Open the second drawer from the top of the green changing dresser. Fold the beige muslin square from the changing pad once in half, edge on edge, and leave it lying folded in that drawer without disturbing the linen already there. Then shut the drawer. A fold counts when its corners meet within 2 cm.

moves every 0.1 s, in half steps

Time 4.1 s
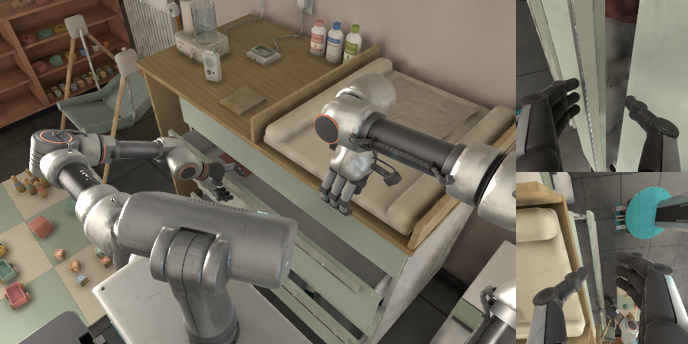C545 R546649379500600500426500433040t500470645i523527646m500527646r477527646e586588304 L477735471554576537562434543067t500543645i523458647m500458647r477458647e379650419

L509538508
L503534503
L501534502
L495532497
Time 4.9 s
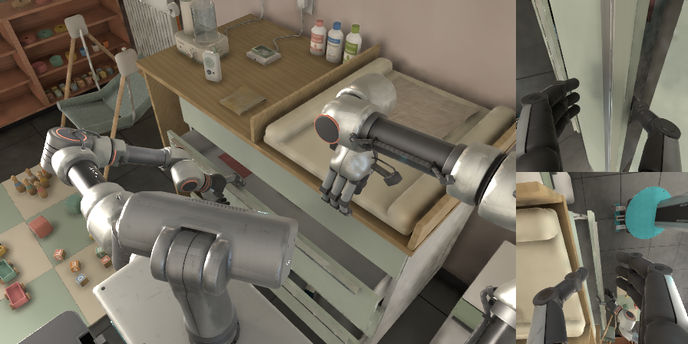C545 R546649379500600500426500433040t500470645i523527646m500527646r477527646e586588304 L474747469552577537563436543071t500547645i523458647m500458647r477458647e383651423

L448494453490498514500t500496500
L439492443488498516500t500495500
L430492436487498519500t500494500e452482452
L427490430485496519500e451482444
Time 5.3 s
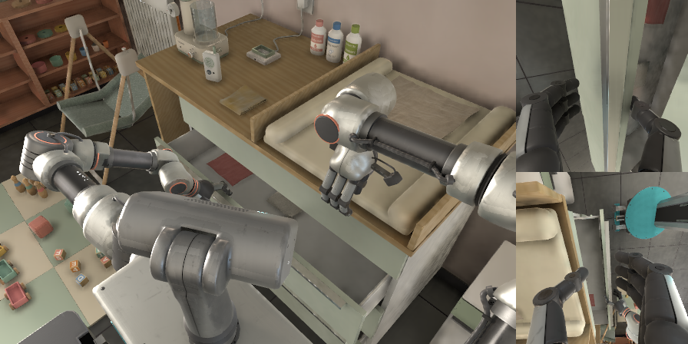C545 R546649379500600500426500433040t500470645i523527646m500527646r477527646e586588304 L461745457542586531570448550071t500547645i523458647m500458647r477458647e374647414

L424490429483496520500t500493500
L424490429484498522500t500493500
L425490431484498522500
L427490430484496522500t500494499
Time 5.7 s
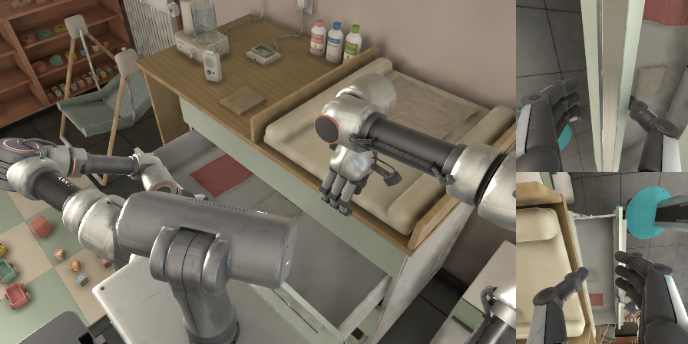C545 R546649379500600500426500433040t500470645i523527646m500527646r477527646e587588304 L444743442527594521575466557068t500544645i523458647m500458647r477458647e365642402

L427490430484496522500e475474451
L430490434483496520500e477472453
L433490439484498517500e482472455
L444492448486498517500e485474465
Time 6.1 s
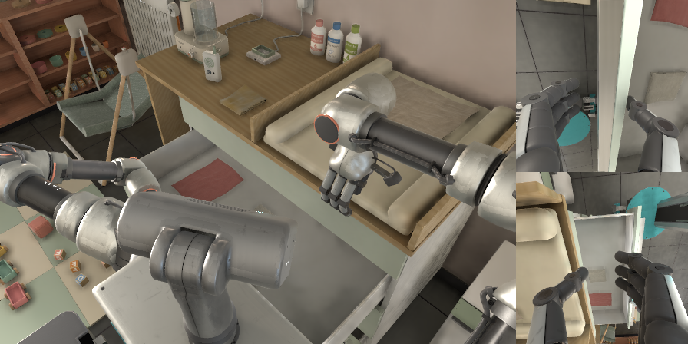C545 R546649379500600500426500433040t500470645i523527646m500527646r477527646e586588304 L428741427512599510577484562066t500541644i523458647m500458647r477458647e360635392

L454494458490498514500t500498500
L468496470492498509500t500500501
R500502500 L480496481494498506500t500503501
L489498491
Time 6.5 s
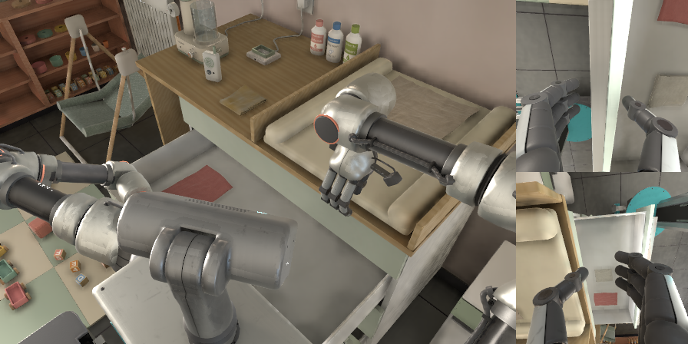C545 R546649379500600500426500433040t500470645i523527646m500527646r477527646e586588304 L421740419504600504577494564065t500541645i523458647m500458647r477458647e359631387

Lt500503500
hold
hold
hold
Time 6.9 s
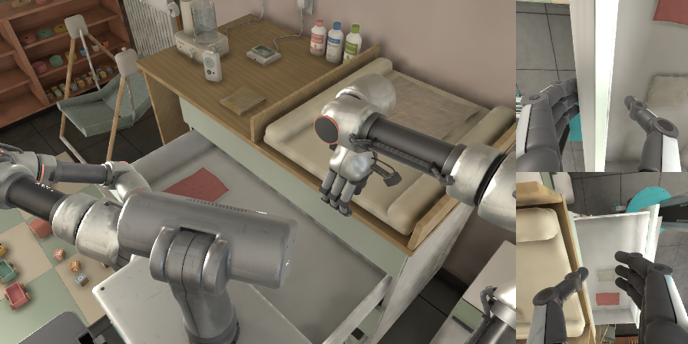C545 R546649379500600500426500433040t500470645i523527646m500527646r477527646e587588304 L420740419504600503577495564067t500543645i523458647m500458647r477458647e359631387

hold
R507498504 L494482495t500499500m500501500r500501500
R517496507501500498500 L489458491t500493500m500507500r500507500
R523496508 L491432490t500488500m500512500r500512500e487472443
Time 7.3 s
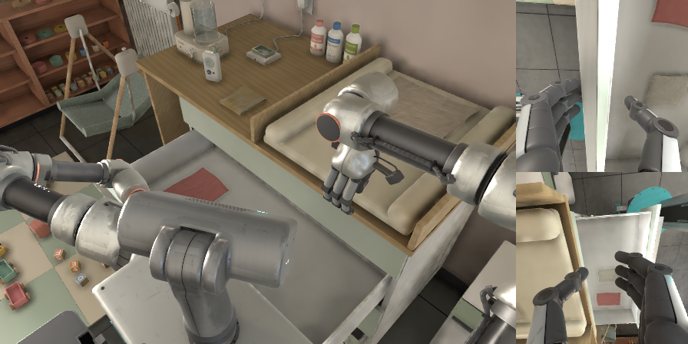C545 R548649380501600500426501433040t500470645i523527646m500527646r477527646e587588304 L419735418504600503577495564065t500542645i523458647m500459647r477460647e358628383

R528496510503500495500 L500418494499500498500t500488500m500512500r500512500e489474443
R532496515 L532438503496504487500t500497500i500504500m500501500r500501500e494494473
R532496517503502495500 L567466513494506475500t500489498i500512499m500505499r500505499e498520507
R533498519502502493500 L589480519492508467500t500496500i500504500m500503500r500503500e501536529
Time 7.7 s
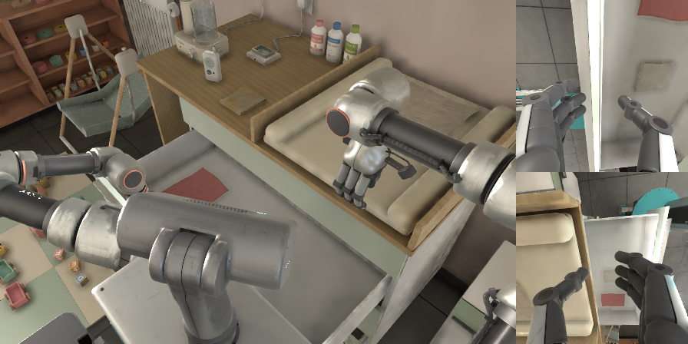C545 R554648383504600502425504433040t500470645i523527646m500527646r477527646e588589304 L426722418513599501577489562047t500533645i523461647m500468647r477468647e356627377

R534498517 L596482519491508465500i500507500e503540539
R532500515503500495500 L598478518492508467500i500505500m500502500e505540544
R532500515503500495500 L599472516493508469500i500505500
R532500515503500495500 L598468514491506471500i500505500
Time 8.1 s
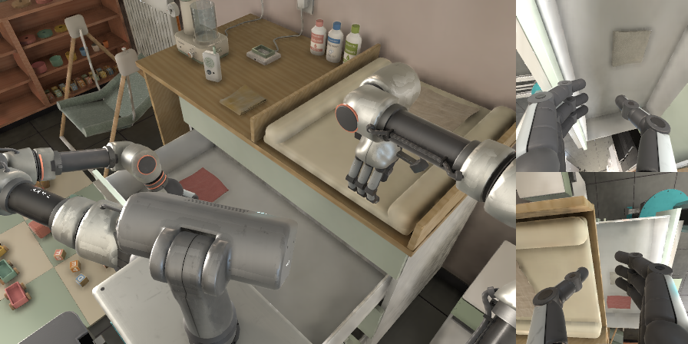C545 R562648387508600503425508434040t500470645i523527646m500527646r477527646e588590305 L448717422536593493577474559040t500529645i523468646m500472647r477472647e358636387

R532502515 L596464515492506473500
R532502515503502497500e501502502 L594460513492506475500
R532502515503502495500 L591456512491506478500
R530502516503500495500 L589452511490504482500i500501500
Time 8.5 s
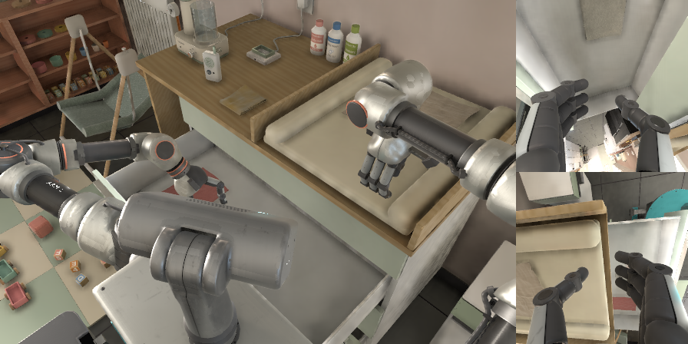C545 R569648390510599505425511435040t500470645i523527646m500527646r477527646e589591306 L469708425552584485574464557040t500529645i523471647m500472646r477472647e364642400

R531504518503500497500 L590450512491504484500
R532504517503502497500 L591448512493504485500
R532502517503502495500 L590446512495504489500
R530502516e500504506 L587444511495502491500
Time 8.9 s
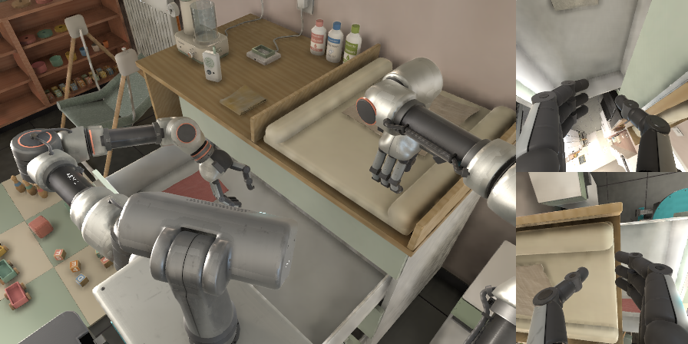C545 R576649394513599507425514435040t500470645i523527646m500527646r477527646e590594307 L489696427559578479572461557040t500529645i523472647m500472646r477472647e375646415

R530504516503500497500e500504506 L586444514496502493500
R531504518503502497500e502508506 L586442516496502495500
R532504517503502497500e502510508 L586442516
R531504518503502497500e502508508 L586442516500500500500
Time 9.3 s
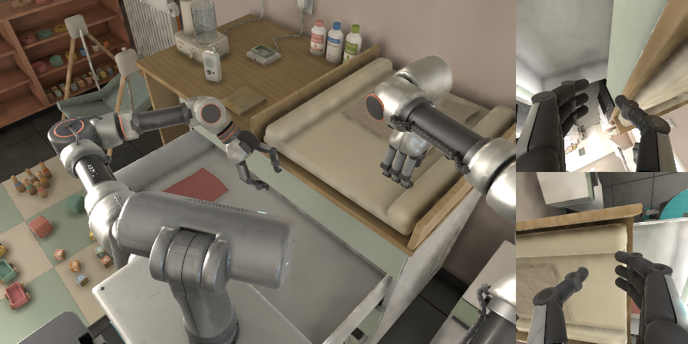C545 R583649398515599508425517436040t500470645i523527646m500527646r477527646e590595309 L508683431561575476572460557040t500529645i523472647m500472646r477472647e391649429

R531504518503500497500e500508508 L585442518501498502500
R531504518503500497500e497504505 L586444520504498505500e597486550
R530504516503502497500e502510508 L586446522506498506500e603478544
R530502516505504496500e504514507 L589446525507496508500e610472538
